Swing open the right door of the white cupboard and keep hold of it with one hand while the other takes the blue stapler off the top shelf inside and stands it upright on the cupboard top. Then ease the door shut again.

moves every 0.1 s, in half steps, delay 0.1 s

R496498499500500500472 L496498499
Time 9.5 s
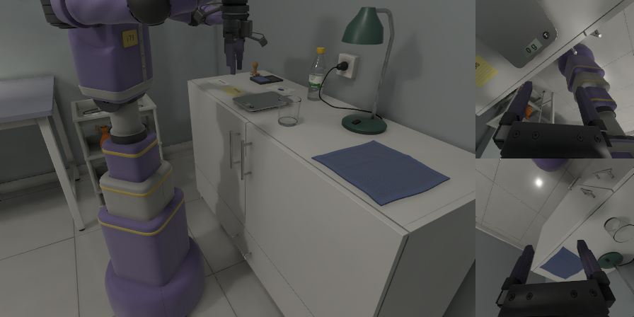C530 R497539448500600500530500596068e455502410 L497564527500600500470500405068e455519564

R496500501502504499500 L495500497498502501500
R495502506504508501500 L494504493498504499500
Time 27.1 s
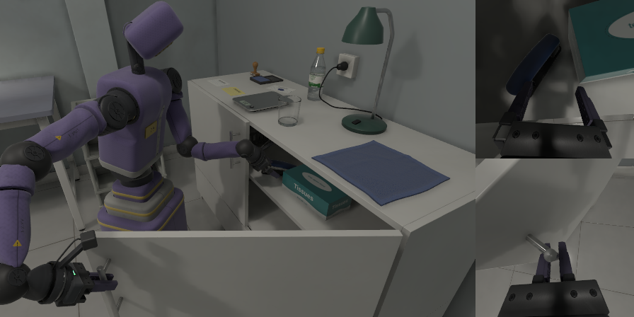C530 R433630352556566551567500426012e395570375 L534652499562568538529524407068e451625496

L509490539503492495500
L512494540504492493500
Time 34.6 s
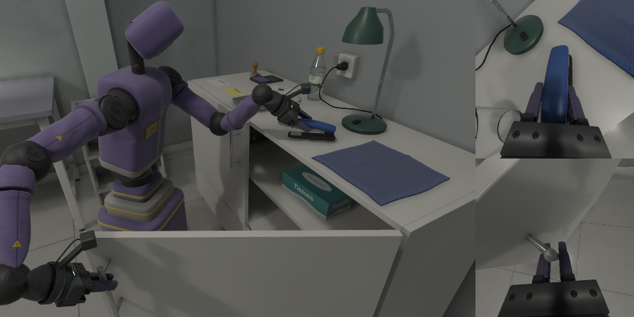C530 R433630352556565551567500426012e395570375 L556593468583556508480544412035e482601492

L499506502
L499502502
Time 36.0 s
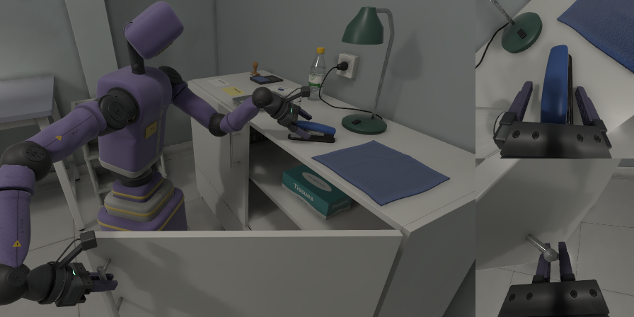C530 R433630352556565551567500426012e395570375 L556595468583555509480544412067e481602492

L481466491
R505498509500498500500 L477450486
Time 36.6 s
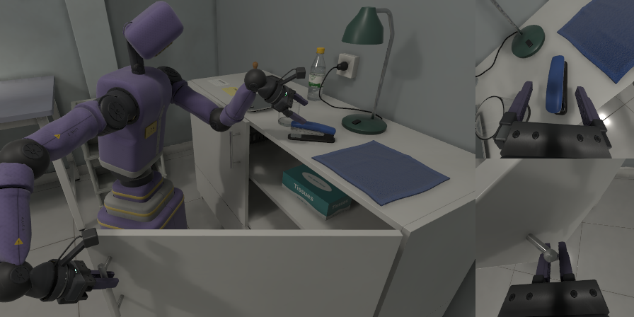C530 R433630354554566552569500428012e394568376 L550578463583556509480543412067e484593486

R500498569501472498500 L500414485500496500500
R501498579500470500500 L504416486
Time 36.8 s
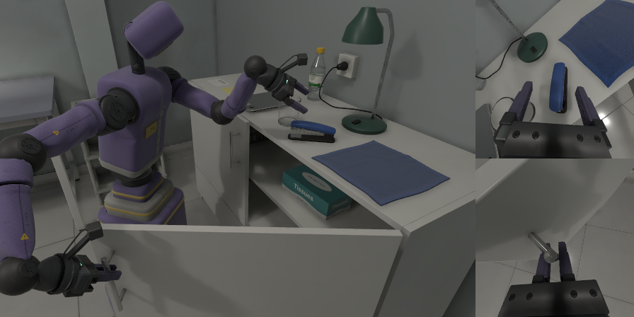C530 R433630361549565558577500436012e392564376 L550567461582556511482543412067e486580482

R500500585500468500500 L505422488500498500500
R504500591502466499500 L505434490
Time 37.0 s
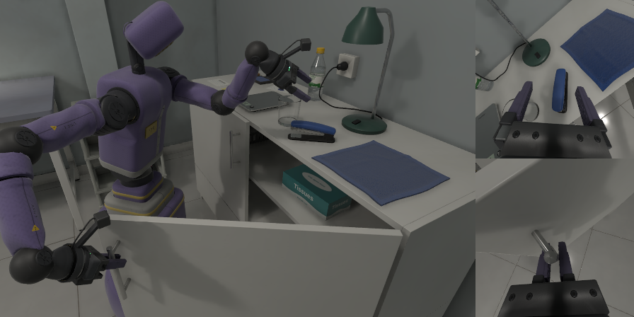C530 R433630370542566563583500444012e391560377 L550557459582556511483543412067e486570480

R505500593502468499500 L507448494499498498500
R509500593502470499500 L505464496
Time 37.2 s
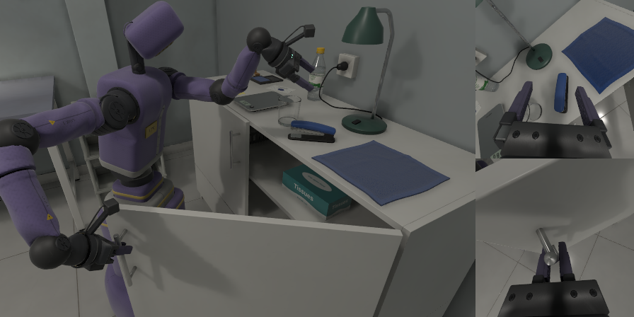C530 R433630380534566567589500455012e391558378 L551551458582556512483543411067e485563479

R511500595502470499500 L501478498
R514500598502472499500 L500488500
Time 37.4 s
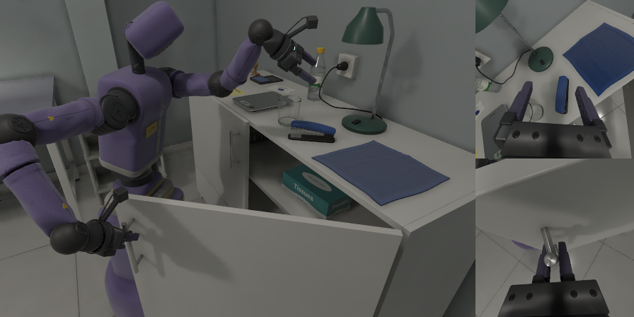C530 R434630390527566570594500465012e391556378 L552547457582556513484543411067e484560479

R519500599502476499500
R523500598502480499500
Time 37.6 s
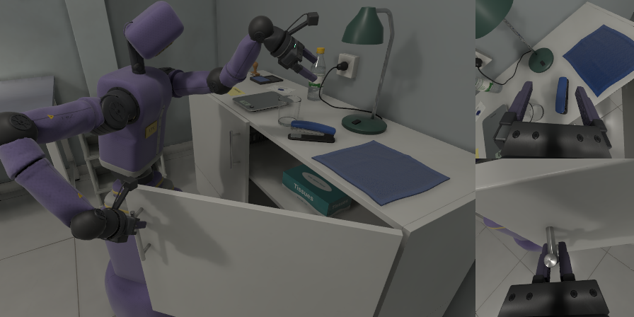C530 R436630401520566573597500474012e391557378 L552546457582556512484543411067e484559479

R526500595502482499500
R528500588502486499500
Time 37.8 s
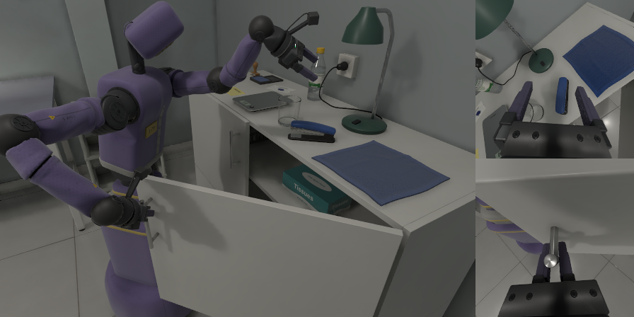C530 R439630412514565574598500481012e393560377 L552546457582556512484543411067e484559479

R528500579502488499500
R528500573502490499500
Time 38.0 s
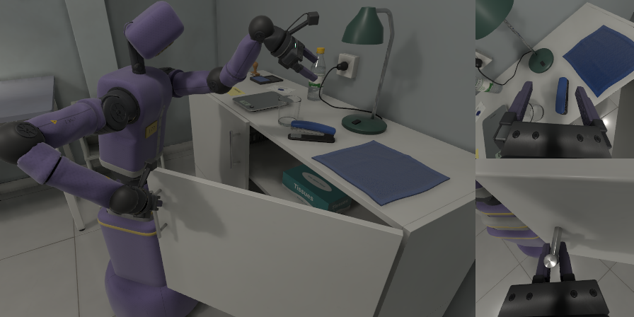C530 R442630421511565575599500486012e395565376 L552546457582556512484543411067e484559479

R528500567
R529500562502496499500
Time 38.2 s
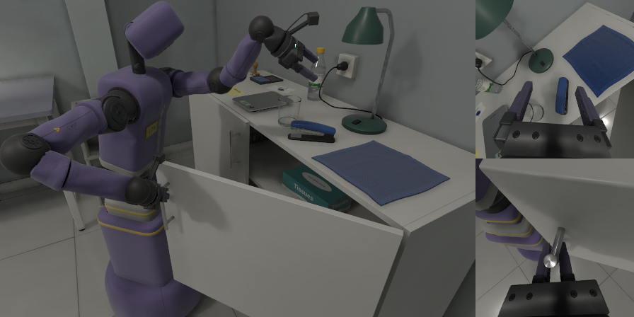C530 R445630429509565575599500489012e397571375 L552546457582556512484543411067e484559479

R531500562
R533500563
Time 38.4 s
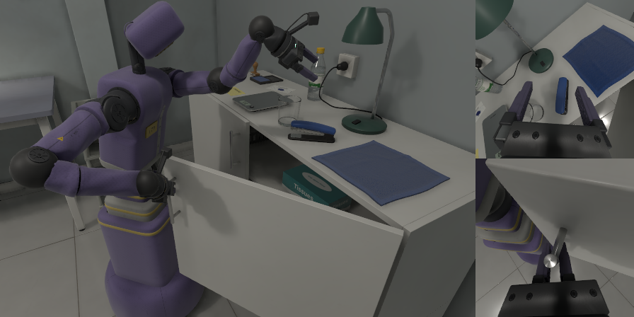C530 R448630434508565575599500490012e399576375 L552546457582556512484543411067e484559479

R538500564502502499500
R543500567502504499500
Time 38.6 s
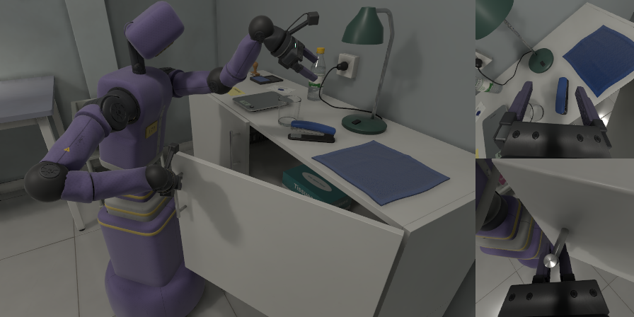C530 R453630443507565575599500490012e405589377 L552546457582556512484543411067e484559479

R548502571502506499500
R553502574502510499500e572566537
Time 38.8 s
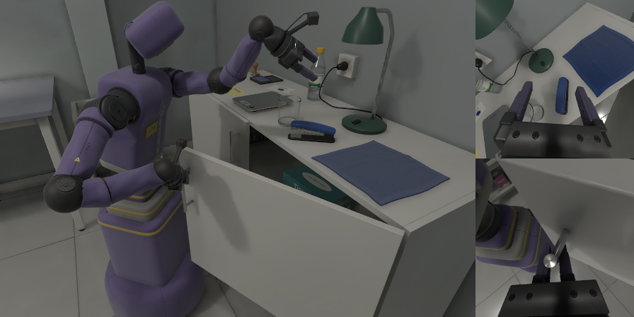C530 R456630448508565575599500489012e408593378 L552546457582556512484543411067e484559479

R558502575502512499500
R563502573502514499500
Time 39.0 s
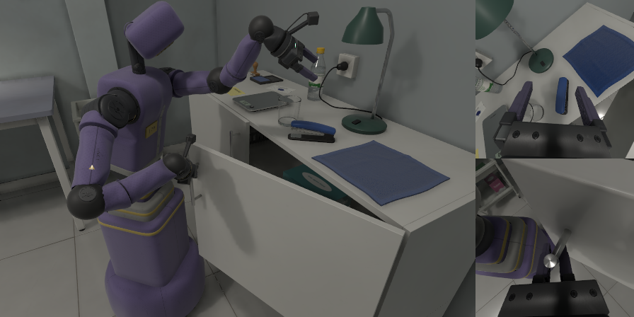C530 R462630456511565575599500485012e416601382 L552546457582556512484543411067e484559479

R567502572502518499500
R570502569502522499500
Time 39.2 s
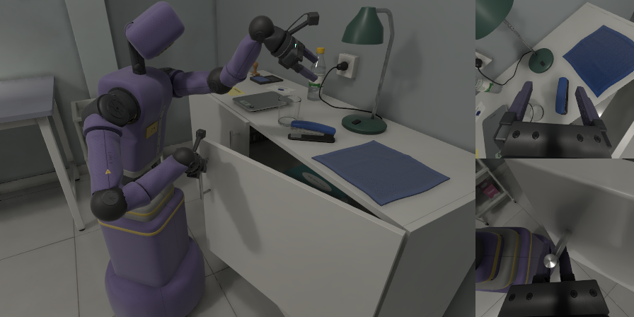C530 R471630467516565574598500479012e429609392 L552546457582556512484543411067e484559479

R572502566502524499500
R570502559502526499500
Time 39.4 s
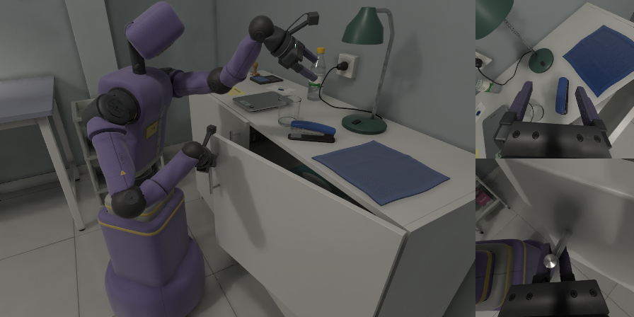C530 R477630473521565573596500473012e433611396 L552546457582556512484543411067e484559479

R563502552501526498500
R557502544501526498500
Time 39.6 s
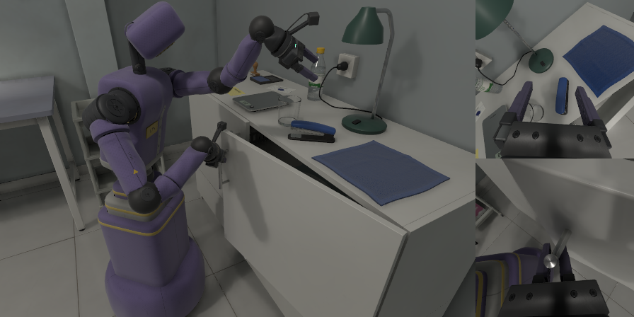C530 R488630481529565570592500462012e441614407 L553546457582556512484543411067e484559479

R551502537501524498500
R542504529499522498500
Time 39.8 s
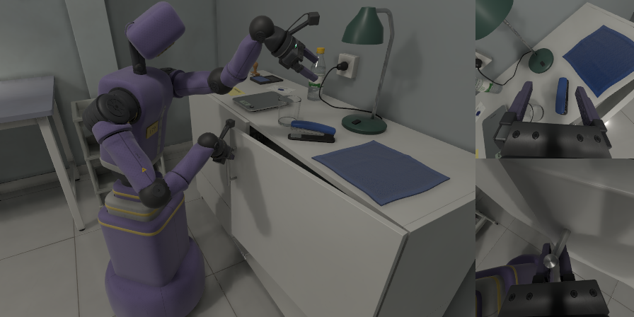C530 R494630486535565568589500454012e445615413 L553546457582556512484543411067e484559479

R537504525499520498500
R528504519500516500500
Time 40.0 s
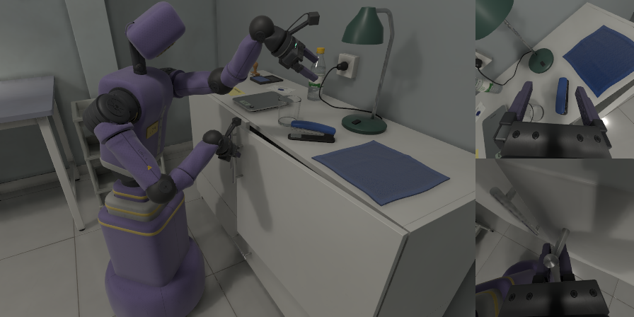C530 R498630488539565565586500449012e446615415 L553546457582556512484543411067e484559479

R521504515499514498500
R514504511499510498500
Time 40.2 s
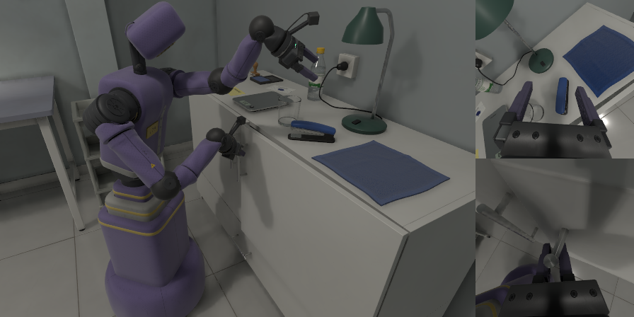C530 R502630490542565563583500444012e447615419 L552546457582556512484543411067e484559479

R506504507500506500500
R501504504500504500500
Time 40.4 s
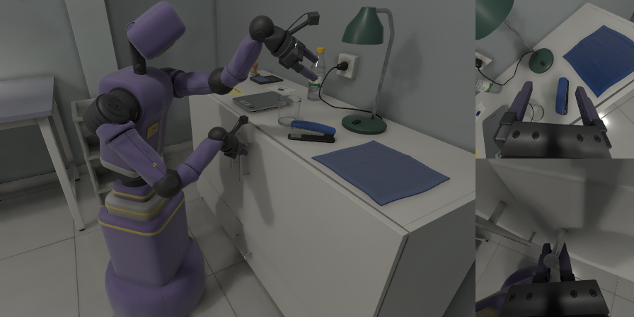C530 R504630491545565562581500441012e448615421 L553546457582556512484543411067e484559479

hold
hold
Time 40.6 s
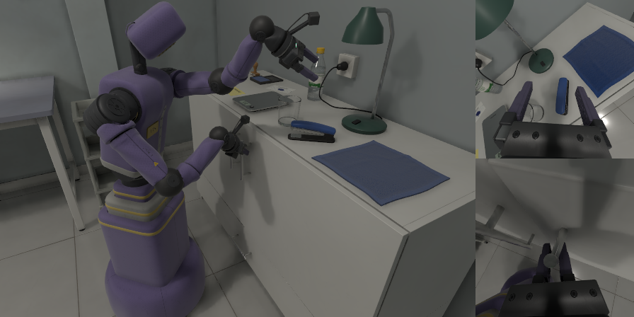C530 R505630492545565561580500441012e449615422 L553546457582556512484543411067e484559479

hold
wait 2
L491500498
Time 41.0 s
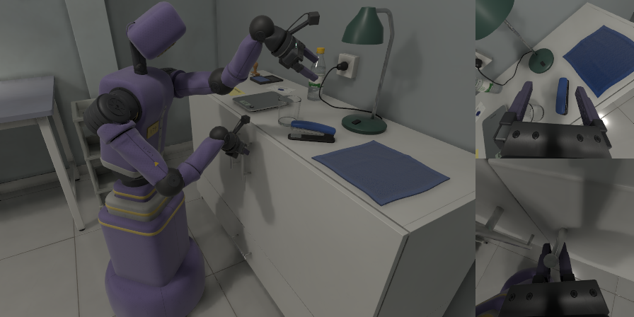C530 R505630492545565561580500440012e449615422 L553546457582556512484543411067e484559479

hold
L492500500
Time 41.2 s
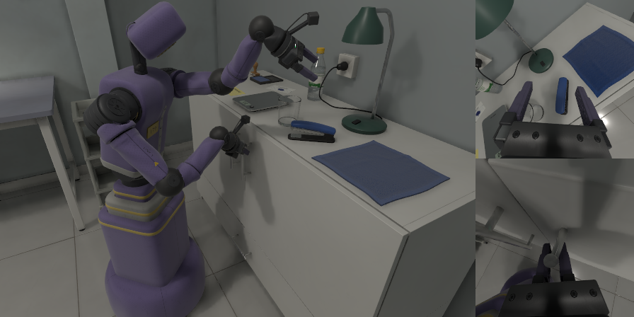C530 R505630492545565561580500440012e449615422 L552546457582556512484543411067e484559479

hold
hold
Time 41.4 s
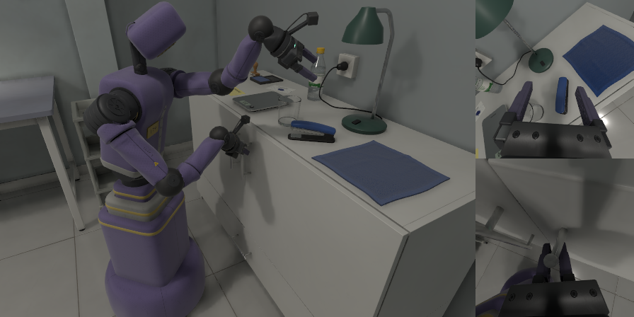C530 R505630492545565561580500440012e449615422 L552547457582556512484543411067e484560479

R491502498500502500528
hold
R491502497
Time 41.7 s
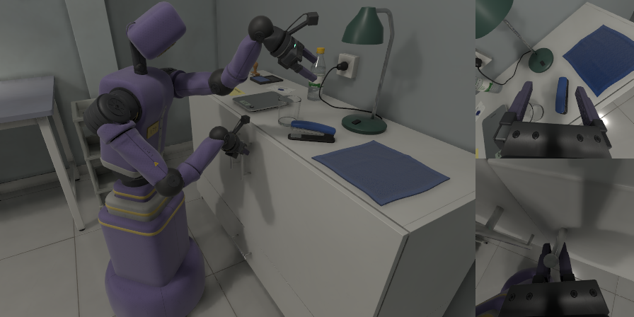C530 R505630492546565561580500440012e448615422 L552547457582556512484543411067e484560479

R491500497
hold
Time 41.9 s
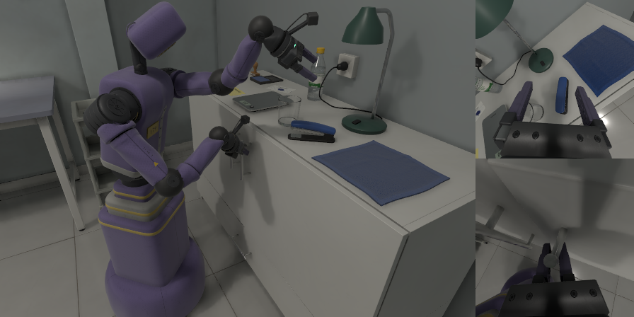C530 R505630492546565561580500440012e448615422 L552546457582556512484543411067e484560479

R493496496
R493492490 L498500501
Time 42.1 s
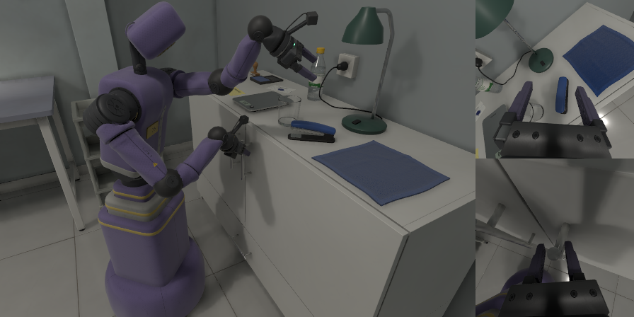C530 R504630491546565561580500440040e448615421 L552546457582556512484543411067e484560479

R487484483
R472468471
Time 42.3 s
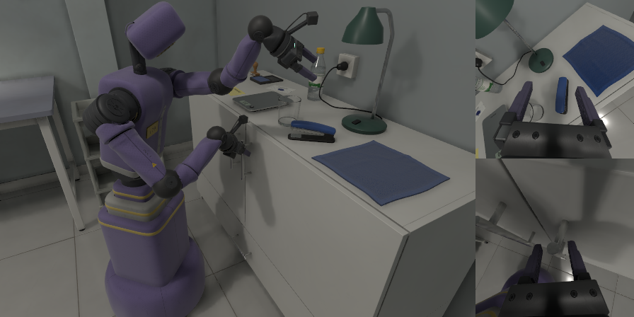C530 R503628489546565561580500440040e447615419 L552546457582556512484543411067e484559479

R460458458
R452454452
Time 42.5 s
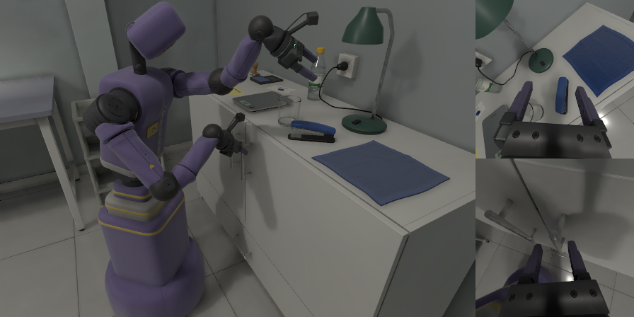C530 R498623485546565561580500440040e446615415 L552546457582556512484543411067e484559479

R450456450
R459468462
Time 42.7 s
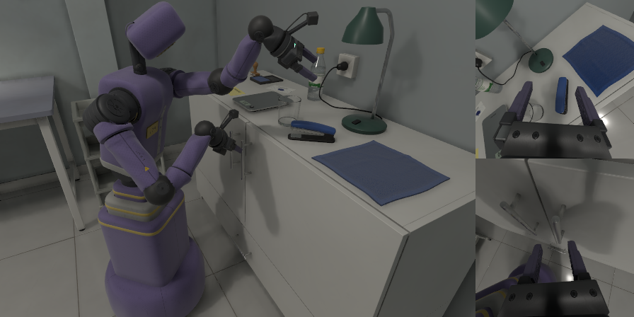C530 R493618479546565561580500439040e443614409 L552546457582556512484543411067e484559479

R475480478
R487490491
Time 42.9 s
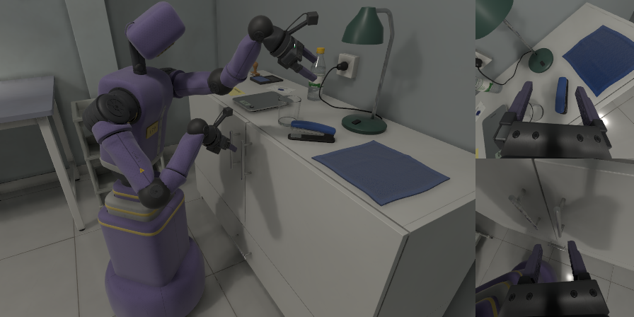C530 R490616476546565561580500440040e442613407 L552546457582556512484543411067e484560479

hold
hold
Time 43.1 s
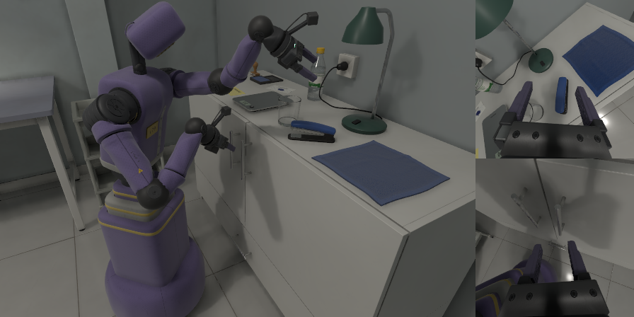C530 R490616476546565561580500440040e442613406 L552546457582556512484543411067e484560479

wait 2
R499500502
R499500504
hold
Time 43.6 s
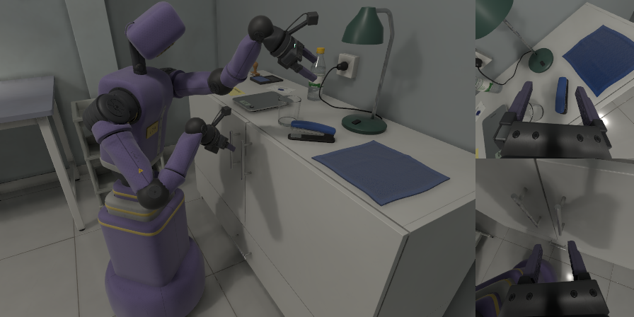C530 R490616476546565561580500440040e442613406 L552546457582556512484543411067e484560479

hold
R498498501
